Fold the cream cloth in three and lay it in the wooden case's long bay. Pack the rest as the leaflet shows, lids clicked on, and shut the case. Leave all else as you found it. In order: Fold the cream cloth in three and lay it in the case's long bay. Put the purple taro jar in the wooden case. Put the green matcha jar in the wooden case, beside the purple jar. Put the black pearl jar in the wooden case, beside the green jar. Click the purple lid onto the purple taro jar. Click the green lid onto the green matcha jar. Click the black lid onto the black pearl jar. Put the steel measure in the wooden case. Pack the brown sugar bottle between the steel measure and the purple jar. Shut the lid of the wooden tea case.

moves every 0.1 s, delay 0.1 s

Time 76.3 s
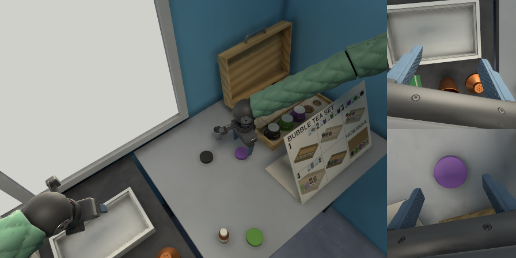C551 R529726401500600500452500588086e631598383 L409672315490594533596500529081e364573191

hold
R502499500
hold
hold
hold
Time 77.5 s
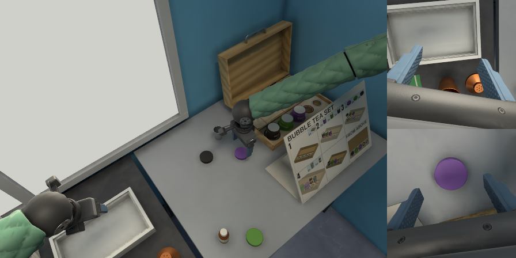C551 R529726401500600500452500588089e631598383 L409672315490594533596500529081e364573191

R501506499
R501514499
R502520498
R502522499
R502522499e487516497
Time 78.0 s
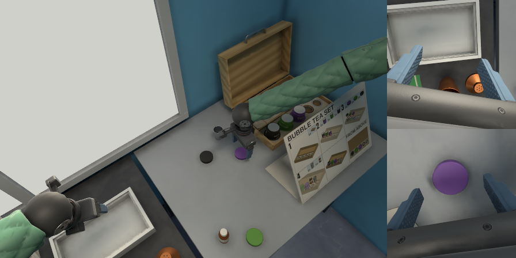C551 R529731401500600500452500588089e630601383 L409672315490594533596500529081e364573191

R501516499
R501509499
hold
hold
R502498499500500500460
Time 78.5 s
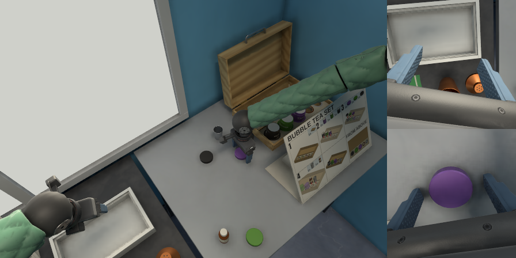C551 R529739401500600500452500588089e627606382 L409672315490594533596500529081e364573191

R502498499500500500460
R501498499500500500460
R501499499500500501460
R501497499500500501490
R501486499500500500490
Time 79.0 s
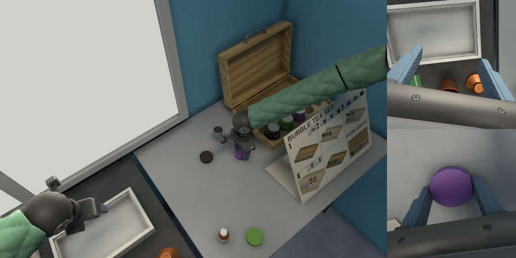C551 R529739401500600500452500588059e628606382 L409672315490594533596500529081e364573191

R501473500500499500490
R506460503e508478505
R512453506500500500500e514472505
R523456513e522474502
R534466518e527480499
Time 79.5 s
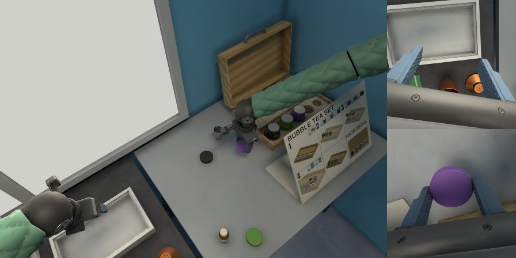C551 R531724403500600500452500588058e634596383 L409672315490594533596500529081e364573191

R542477525e530486496
R545489527e528493494
R547495529e526497493
R546497528e523498493
R546497528e521498493
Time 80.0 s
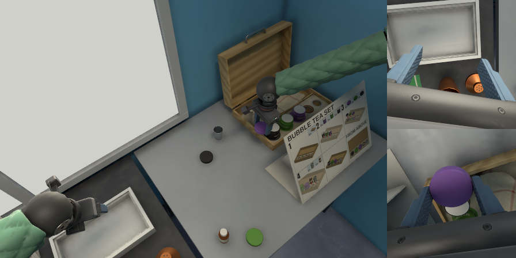C551 R553713416500600500452500588058e653587381 L409672315490594533596500529081e364573191

R547497528e520498493
R547497528e518501493
R547497528e516502493
R547497528e513502494
R545498527e512503494
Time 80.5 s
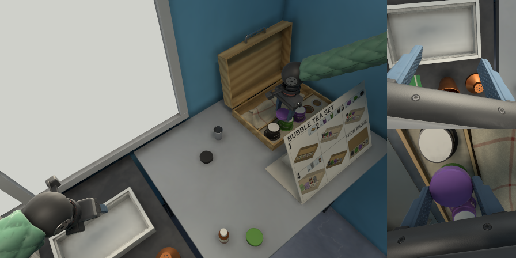C551 R578712432500600500452500588058e666585376 L409672315490594533596500529081e364573191

R537498522e507504496
R529498517
R515498508
R506499501
hold
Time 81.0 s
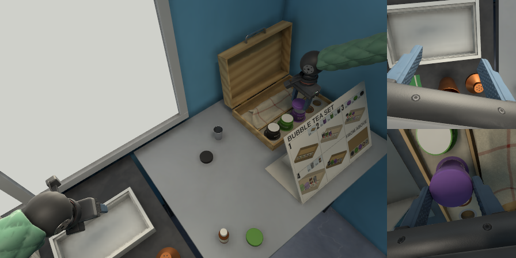C551 R595712443500600500452500588058e673585372 L409672315490594533596500529081e364572191

hold
hold
hold
hold
R501500499
hold
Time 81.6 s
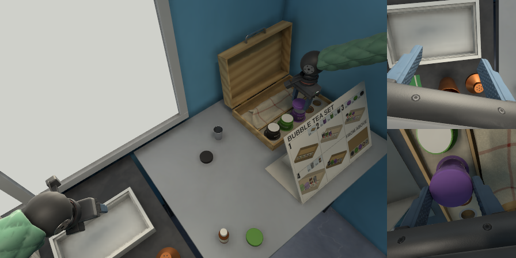C551 R595712443500600500452500588058e673585372 L409672315490594533596500529081e364572191

hold
hold
R506504502
R510510505
R508513503
R504512501
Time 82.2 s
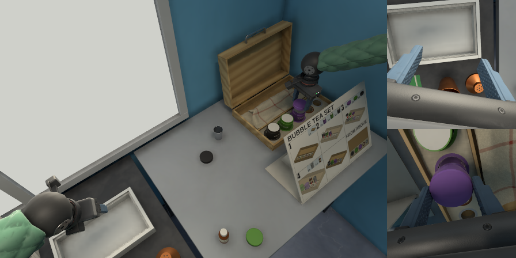C551 R597715444500600500452500588058e673587372 L409672315490594533596500529081e364572191

R501510499
R501508499
R501505500
R501503500
R501503499
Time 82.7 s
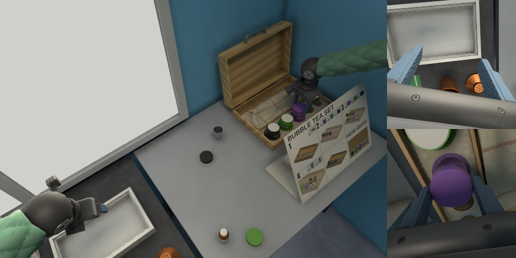C551 R597720444500600500452500588058e672590372 L409672315490594533596500529081e364572191

R501503499e490504504
R501503499
hold
hold
R502499499
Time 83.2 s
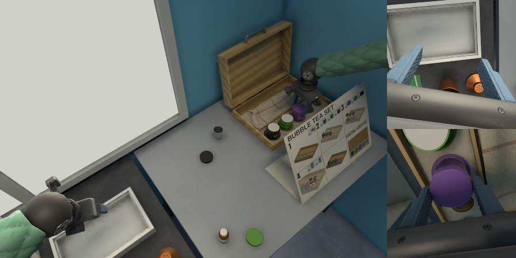C551 R597721444500600500452501588058e670590373 L409672315490594533596500529081e364573191

R502497499
hold
R501499498
R501501498
R501502499
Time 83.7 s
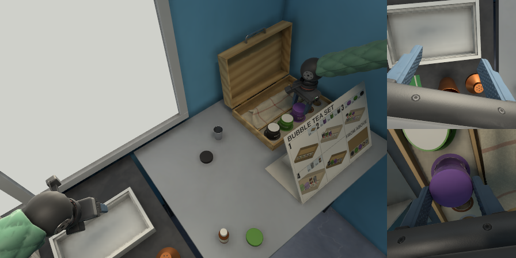C551 R597721444500600500452500588058e671590373 L409672316490594533596500529081e364573191

hold
hold
R502502499
hold
R502501499
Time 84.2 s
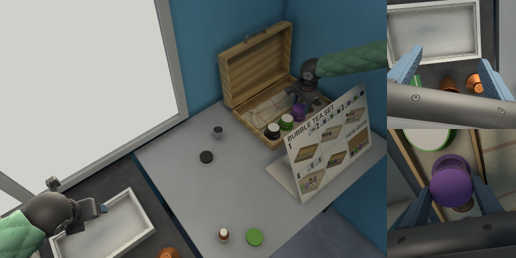C551 R597721444500600500452500588059e671590373 L409672315490594533596500529081e364573191

R502498500
R503496500
hold
R501499499
R501502499
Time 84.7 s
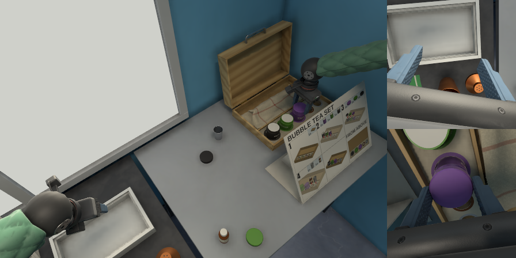C551 R598721444500600500452500588058e671590372 L409672315490594533596500529081e364573191

R501502499
R501501499
hold
hold
hold
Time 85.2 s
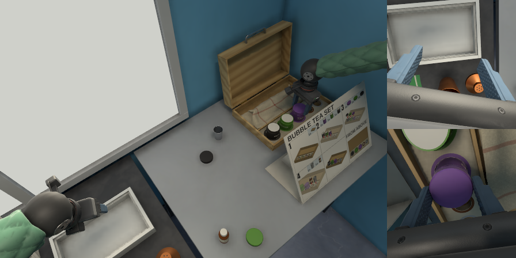C551 R598722444500600500452500588058e671591373 L409672315490594533596500529081e364573191

R501503499
R501507499
R501508500
R502509499
R502510499
hold
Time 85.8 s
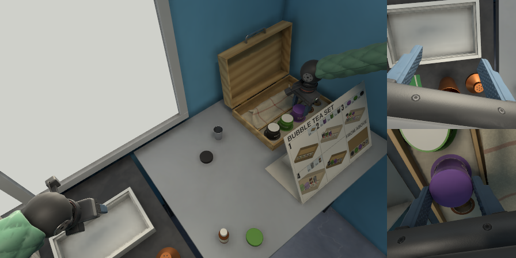C551 R598723444500600500452500588059e670592373 L409672315490594533596500529081e364573191

hold
hold
R501502499
R501497499e496499502
R501492499e497496502
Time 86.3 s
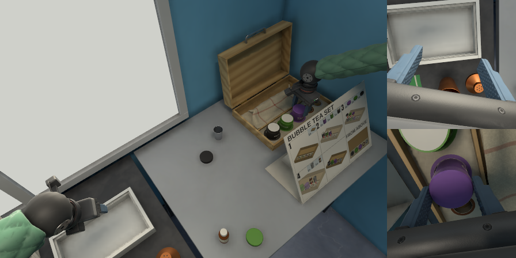C551 R598724444500600500452500588059e670593373 L409672315490594533596500529081e364573192

R501487499e496495503
Re496498502
R501494498
R501497499
hold
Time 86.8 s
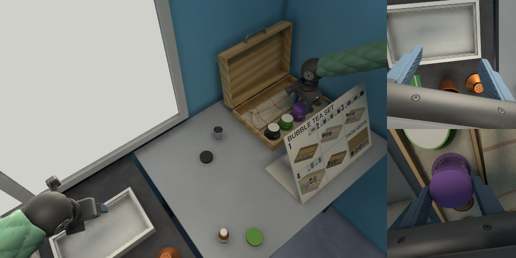C551 R598721444500600500452500588058e671590373 L409672315490594533596500529081e364573191

hold
hold
hold
hold
hold
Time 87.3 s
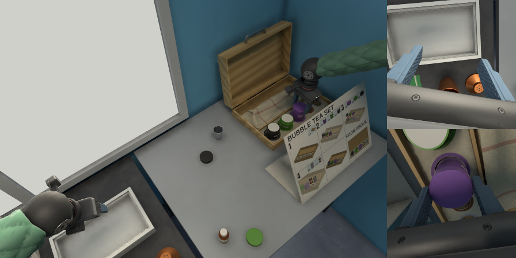C551 R598721445500600500452500588058e671590373 L409672315490594533596500529081e364573191

R501504499
R501510499500500500512
R501508499
hold
hold
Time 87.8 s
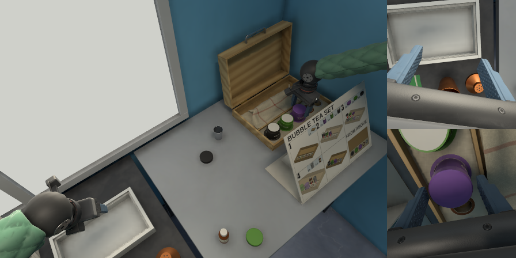C551 R598724445500600500452500588070e670592373 L409672315490594533596500529081e364573191

R502497499
R502487499
R500475498
R495463495e504483501
R489457490500499500503e503479502
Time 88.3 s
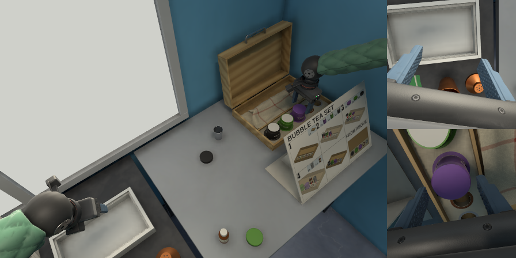C551 R598717444500600500452500588070e672589372 L409672315490594533596500529081e364573191

R477463482500496500500e497483504
R468478474500494500506e489492507
R460491470500492500500e482500509
R460501470500492500500e478505510
R458506468499492500500e474507511
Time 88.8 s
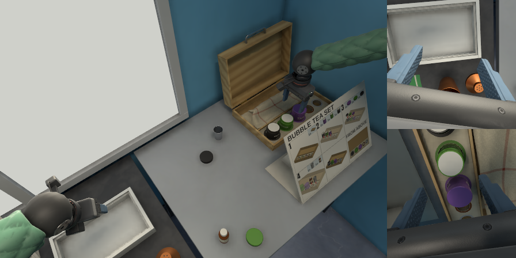C551 R581704432500600501443499582076e673580373 L409672315490594533596500529081e364573191

R460508468499493500505e471509512
R460507468500493500500e471509511
R460507466500493501500e469511511
R462507464500493501500e470509510
R465508462500493500504
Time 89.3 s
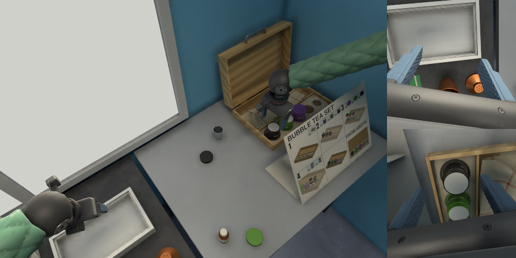C551 R559708415500600500433500574081e660583379 L409672315490594533596500529081e364573191

R468507460500492500500
R470508458500492500500
R473508456500493500500e474510506
R476508453500492501500e475510505
R479508452500492501500e476511504
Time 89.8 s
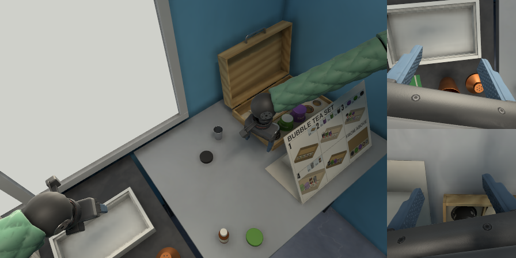C551 R542713392500600500423500564085e648587382 L409672315490594533596500529081e364573191

R483508450500492500503
R486508449500491500500
R488508450500492500500
R490507449499492500500e478512502
R493507449499492500500
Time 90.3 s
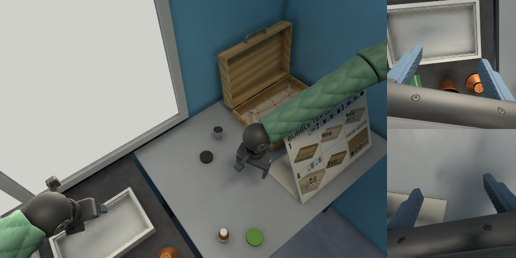C551 R533718365500600501414500551088e638593383 L409672315490594533596500529081e364573191

R496507448500492500500
R498508447500493500500
R498507447500493500500e480518498
R499507447500493500500e478517498
R499507449500493500500e478519497
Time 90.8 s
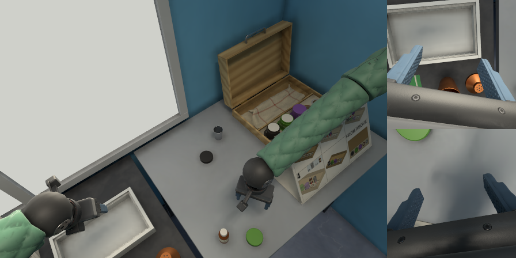C551 R530723337500600500408500538088e629601383 L409672315490594533596500529081e364573191

R499507452500493500500e478520496
R499506458500494500500e479518496
R500504468500496501500e484514496
R501502482
R501500494499499500500
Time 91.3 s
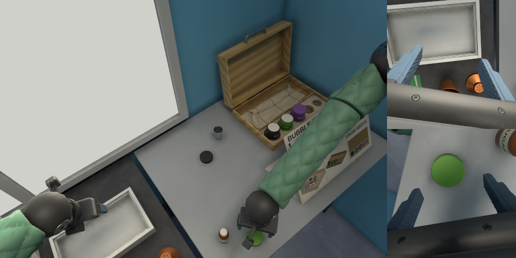C551 R529726315500600501404499529088e619611380 L409672315490594533596500529081e364573192

hold
R501498500500500500500
R501500500
R502506499
R502513499
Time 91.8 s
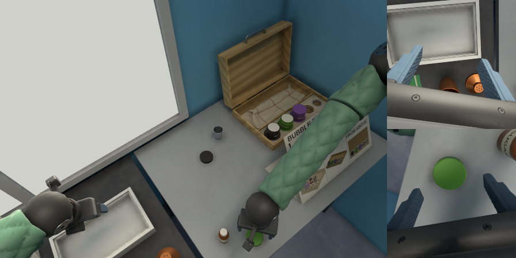C551 R529727315500600500404500528088e619612380 L409672315490594533596500529081e364573192

R502519499
R502523499
R502521498
R502516498
R502509499
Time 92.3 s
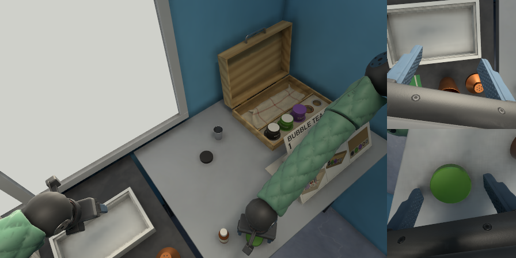C551 R530738314500600500404500528088e618618378 L409672315490594533596500529081e364573192

hold
hold
R501499499500500500460
R501499499500500500460
R501499499500500500460
R502498500500500500460
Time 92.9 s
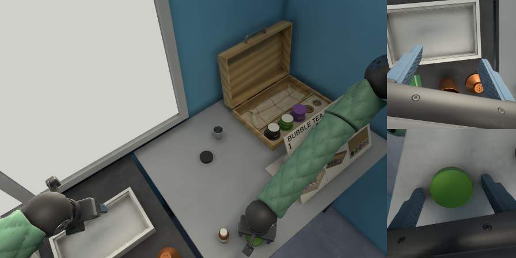C551 R530739314500600500404500528072e618620377 L409672315490594533596500529081e364573192

R501498500500500500460
R501499499500500500490
R501497499500500500490
R501487500500500500490
R501476502
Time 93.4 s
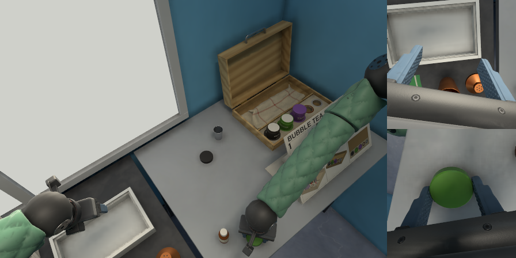C551 R530738314500600500404500528058e618619377 L409672315490594533596500529081e364573192

R500467510e502474510
R499463522e505466512
R498473537e508467511
R497485547e508473508
R496492550e506477506
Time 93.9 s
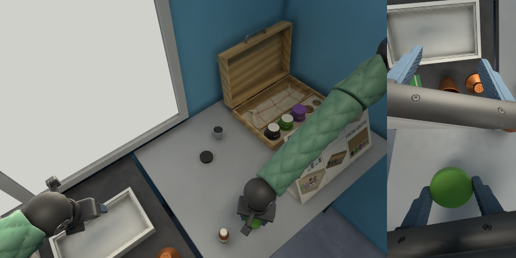C551 R529724327500600500404500528058e622606382 L409672315490594533596500529081e364573192

R496493553e505479505
R497494552501500501500e504482504
R497494552
R500494550
R504494551
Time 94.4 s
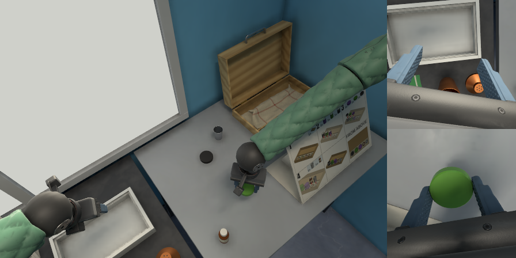C551 R527721355500600500404500528058e626595385 L409672315490594533596500529081e364573191

R509494550
R514493551e509488501
R519494547e510487501
R523494546e514492499
R527493545e516494498
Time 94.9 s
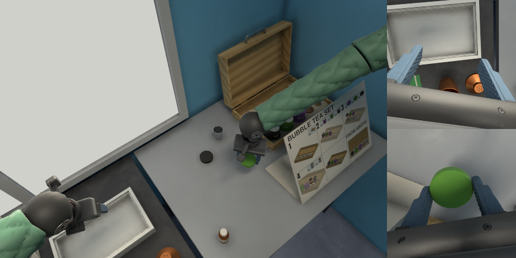C551 R533718382500600500404500528058e634587385 L409672315490594533596500529081e364573191

R530494543
R533494540
R536493538
R539494537e518495496
R539495534
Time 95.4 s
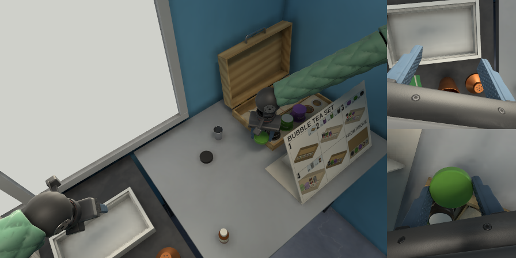C551 R550715405499600500404499528058e647583383 L409672315490594533596500529081e364573191

R540494533
R542494532
R542494531e517500494
R541495529e514498495
R533496523
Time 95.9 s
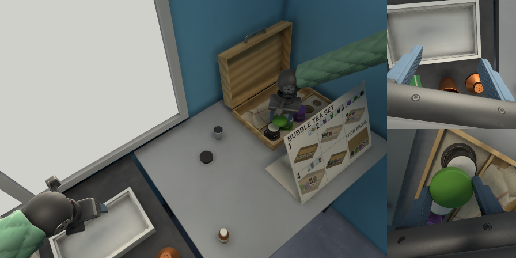C551 R572713424499600500404499528058e661580379 L409672315490594533596500529081e364573191

R525496518500500499500
R514497510
hold
hold
hold
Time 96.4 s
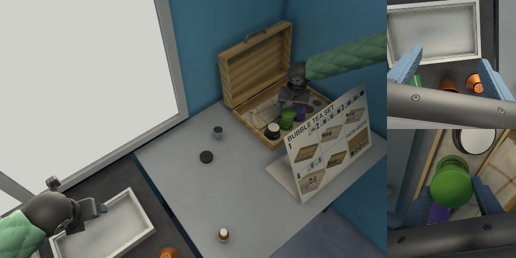C551 R580712430500600500404500528058e666579377 L409672315490594533596500529081e364573191

hold
hold
R502498499
hold
R501498499
hold
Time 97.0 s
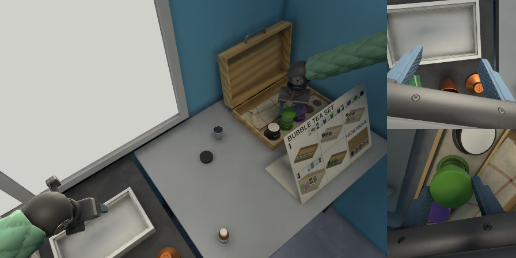C551 R580712430500600500404500528058e666579377 L409672315490594533596500529081e364573191

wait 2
R504505504
R506511509
R504514507
R502514502e488511503
R501510500e489508503
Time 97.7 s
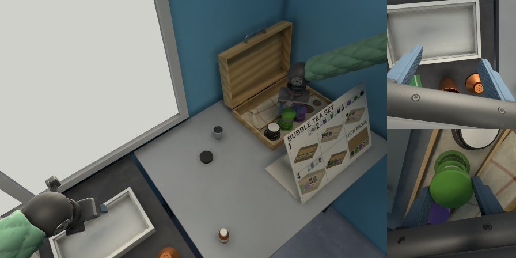C551 R581716433500600500404500528058e665582377 L409672315490594533596500529081e364573191

R501506499e490508503
R501505498
R502504499
R502504499
R501504499
